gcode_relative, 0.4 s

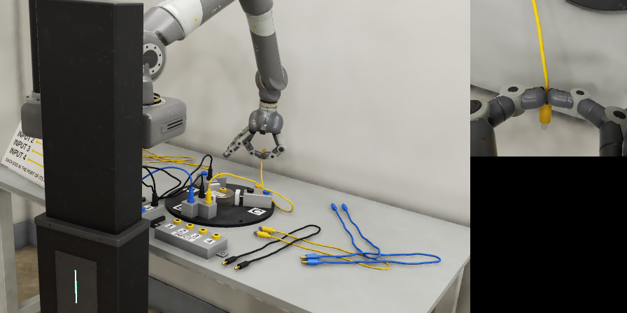R 655 -109 85, 12 10 -99, -22 97 7, 0, tips 0 -14 156, 30 115 166, 0 8 158, -30 112 167. Base. Camera -1023 -729 636, 88 38 -30, 41 -91 6

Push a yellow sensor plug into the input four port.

G91 G1 X-54.0 Y-47.2 Z15.7 A-0.5 B11.5 C-21.7 S0.0
M100 (thumb) 0.0 3.5 -1.0
M100 (index) 0.0 -0.8 0.5
M100 (middle) 0.0 -6.1 -2.3
M100 (ring) 0.0 -3.1 1.2
